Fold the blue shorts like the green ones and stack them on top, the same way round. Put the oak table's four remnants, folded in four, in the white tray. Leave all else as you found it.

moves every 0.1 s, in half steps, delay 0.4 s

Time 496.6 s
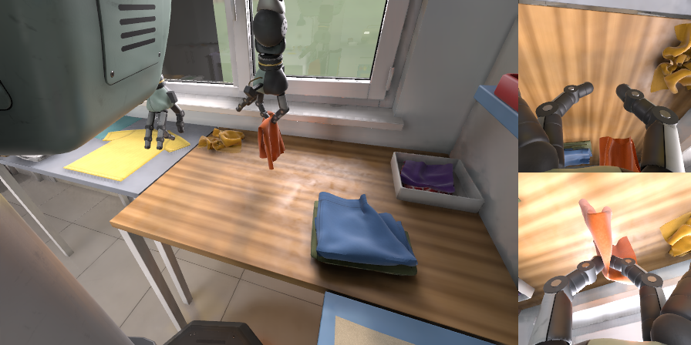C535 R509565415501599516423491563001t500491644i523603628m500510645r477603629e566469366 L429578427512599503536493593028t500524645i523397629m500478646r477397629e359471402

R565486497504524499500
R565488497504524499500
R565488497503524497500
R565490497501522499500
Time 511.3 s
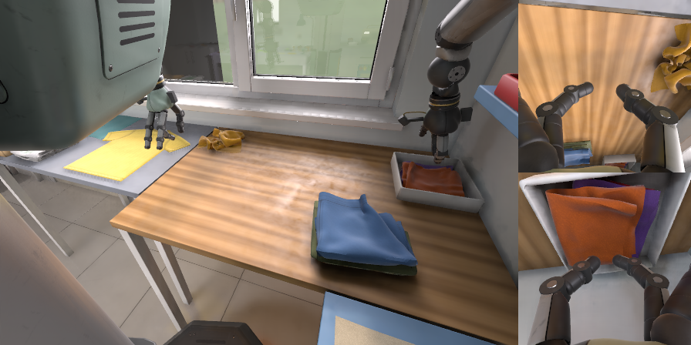C535 R620590391525597497536494593015t500485645i523603628m500518646r477603629e583478334 L429578427512599503536493593028t500524645i523397629m500478646r477397629e359470402

R441480514503480503500t500500501i500501500m500499500r500504496
R439482516503478503500t500503499i500500501m500495498r500504497
R442486516501476501500t500498501i500501499m500501501r500502498e501488501
R445490516501472501500r500504496
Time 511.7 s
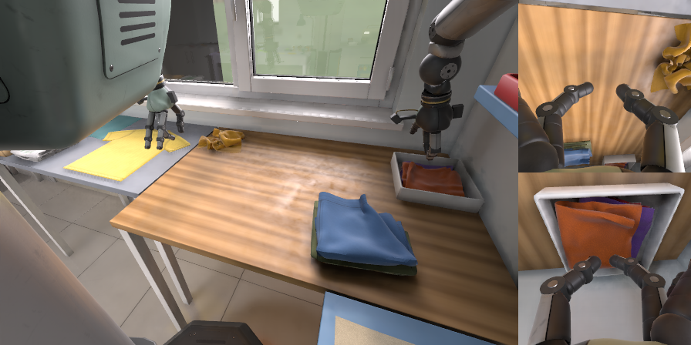C535 R614588393525597500528492596010t500486645i523602629m500514646r477598633e584477332 L429578427512599503536493593028t500524645i523397629m500478646r477397629e359470402

R445490516501470501500i500500499
R445490513501468501500t500499500i500504496
R445490516501468501500i500504496
R448492516500468503500
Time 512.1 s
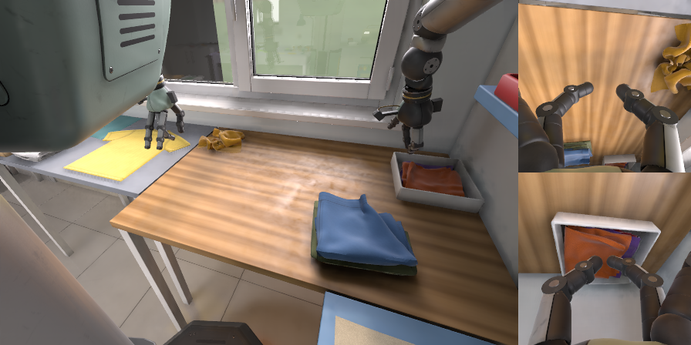C535 R601585397523597506511491599005t500488645i523601630m500511646r477600632e585475329 L429578427512599503536493593028t500524645i523397629m500478646r477397629e359471402

R446492517500468503500
R446492517501468501500
R445494516501468501500
R443496517500468500500i500504496
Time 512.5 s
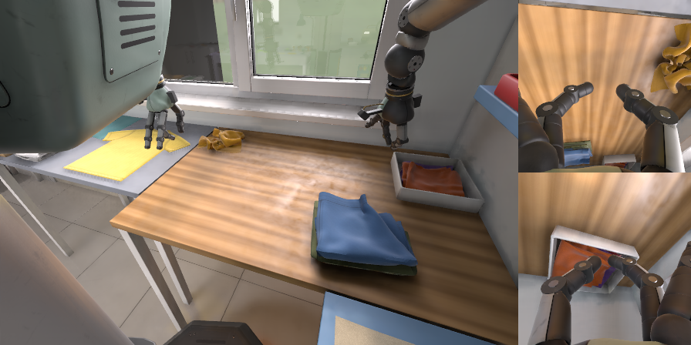C535 R590583401520597512488490599008t500487645i523599632m500512647r477602629e585474329 L429578427512599503536493593028t500524645i523397629m500478646r477397629e359471402

R439496521500468500500
R438496523501470501500
R434498524501470501500i500504496e487498538
R432500526500470500500
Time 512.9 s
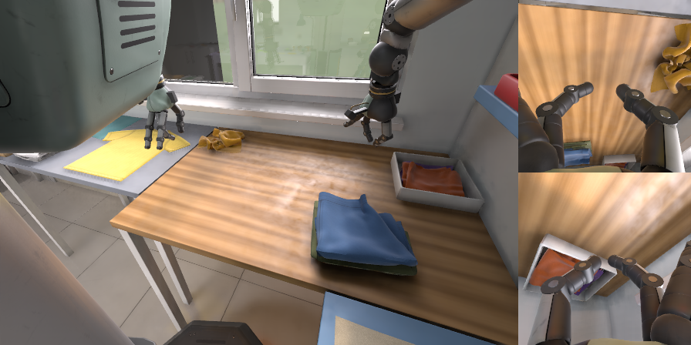C535 R578582405515597517464489593008t500487645i523599633m500512647r477602629e585474330 L429578427512599503536493593028t500524645i523397629m500478646r477397629e359471402

R427500528500468500500
R425502530500468500500i500504496
R422504533500468500500
R419506536500468500500
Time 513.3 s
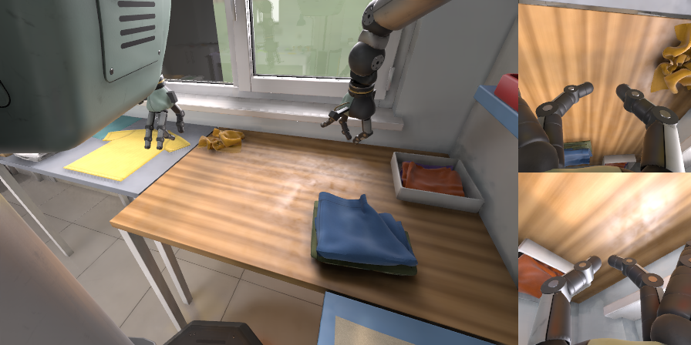C535 R564582411510597520444489582008t500487645i523598633m500512647r477602629e583475336 L429578427512599503536493593028t500524645i523397629m500478646r477397629e359471402

R419506536499468499500
R421506537500470497500i500504496e463500565
R419506538501470499500
R419506538500468500500
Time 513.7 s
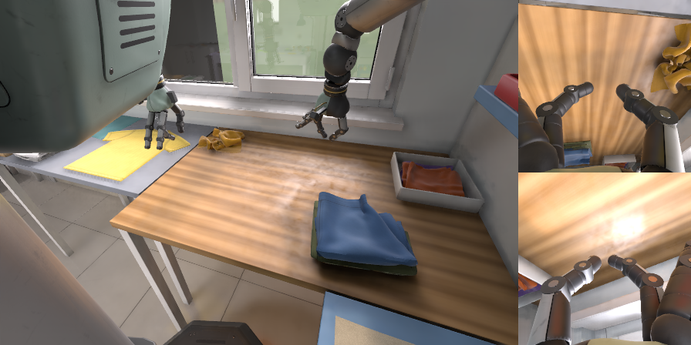C535 R548584418505597522425489566008t500487645i523598633m500512647r477602629e579475346 L429578427512599503536493593028t500524645i523397629m500478646r477397629e359471402

R419510536500468500500
R421512537500468500500i500504496
R424510537500468500500
R428508536501470499500e446506551
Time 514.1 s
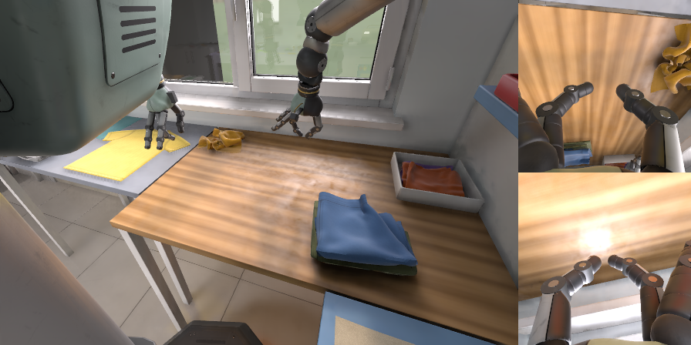C535 R530586427500597522412490546008t500487645i523598633m500512647r477602629e571476359 L429578427512599503536493593028t500524645i523397629m500478646r477397629e359471402

R431510533501472499500e445508547
R434512533500474500500i500504496e445506544
R439514530500478500500
R439512533503482500500
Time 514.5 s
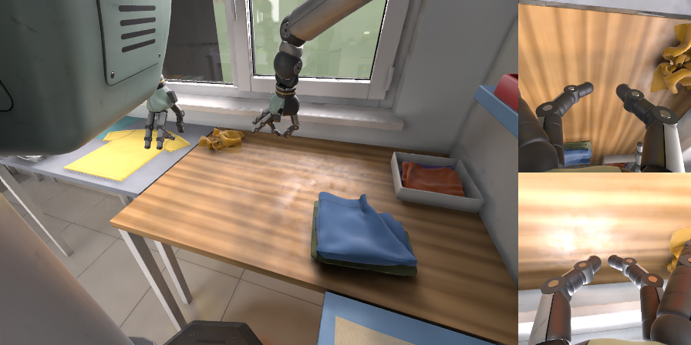C535 R513589435495598521403490524008t500487645i523597634m500512647r477602629e561479371 L429578427512599503536493593028t500524645i523397629m500478646r477397629e359471402

R438516531503484500500
R441518531501484499500i500504497
R445520530501484499500
R446522531503486500500
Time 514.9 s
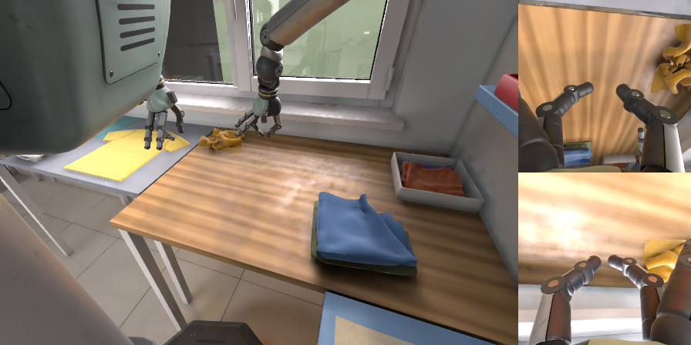C535 R499592443491598520401490506008t500487645i523597634m500512647r477602629e550480380 L429578427512599503536493593028t500524645i523397629m500478646r477397629e359471402

R448524530503486500500i500504496
R449524531503484500500
R451526530501484499500i500504497
R453524530501486499500i500502498
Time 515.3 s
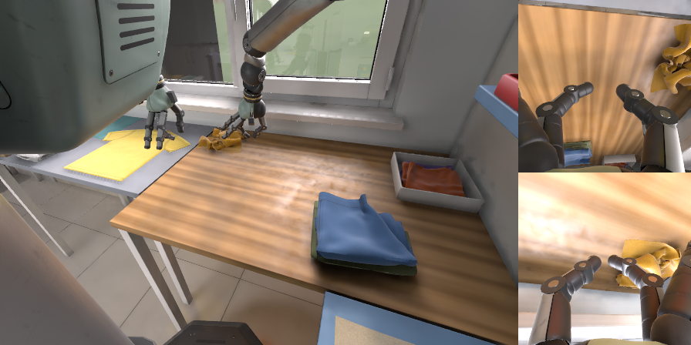C535 R487597450489597520401491494008t500487645i523599632m500512647r477602629e538484387 L429578427512599503536493593028t500524645i523397629m500478646r477397629e359471402

R462520524503488500500i500503497
R476512516503490500500
R489506506
hold
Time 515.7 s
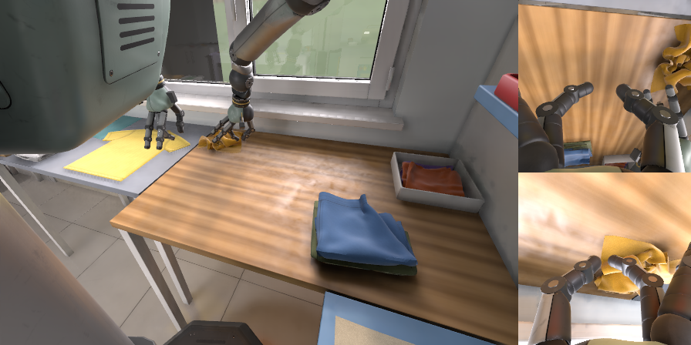C535 R476603457487597520402491482008t500487645i523601631m500512647r477602629e524489391 L429578427512599503536493593028t500524645i523397629m500478646r477397629e359471402

hold
hold
hold
hold
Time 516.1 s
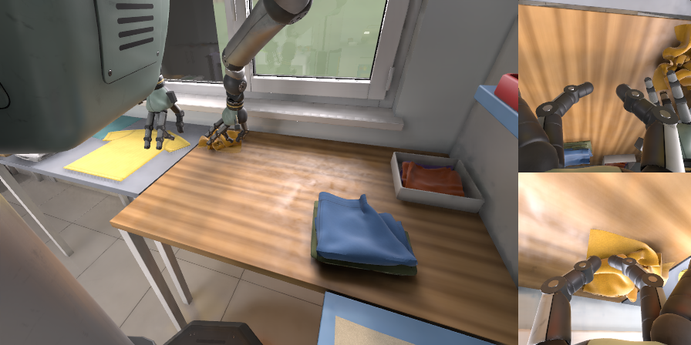C535 R471606460486597520403491476008t500487645i523602629m500512647r477602629e514493392 L429578427513599503536493593028t500524645i523397629m500478646r477397629e359471402

hold
R503498497
hold
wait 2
R497506497
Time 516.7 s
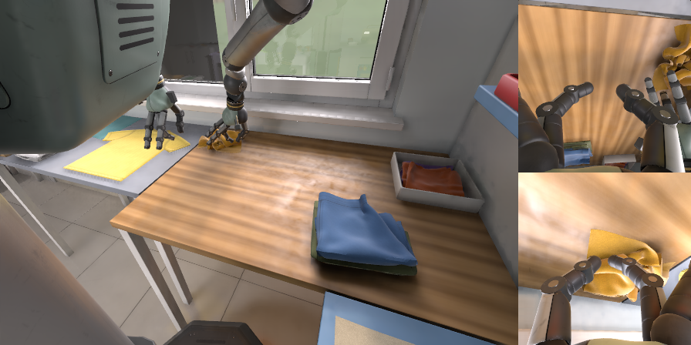C535 R471606460486597520403491477008t500487645i523603629m500512647r477602629e515493392 L429578427513599503536493593028t500524645i523397629m500478646r477397629e359471402

R493516499
R490524501
R489526503
R492524500
R496518499
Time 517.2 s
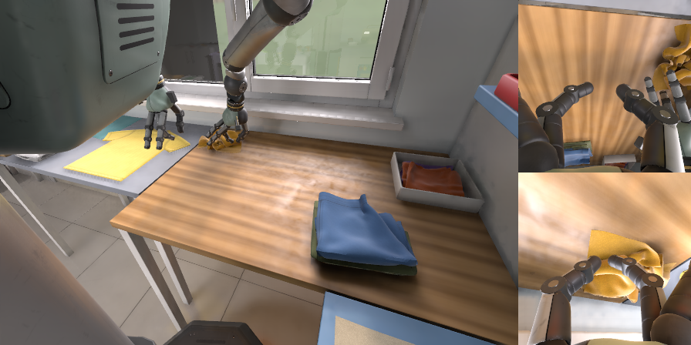C535 R471607460486597520403491477008t500487645i523603629m500512647r477602629e514493392 L429578427513599503536493593028t500524645i523397629m500478646r477397629e359471402

R501516496
R500514497
R500508497
R500506494
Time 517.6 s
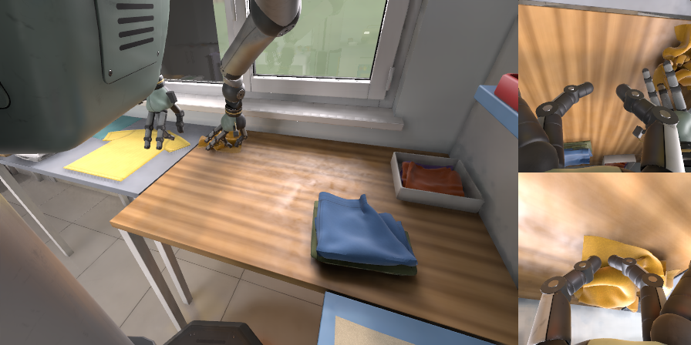C535 R469612461486597520403491477008t500487645i523603629m500512647r477602629e508498391 L429578427513599503536493593028t500524645i523397629m500478646r477397629e359471402

hold
hold
R506506486t500498501
R514506475
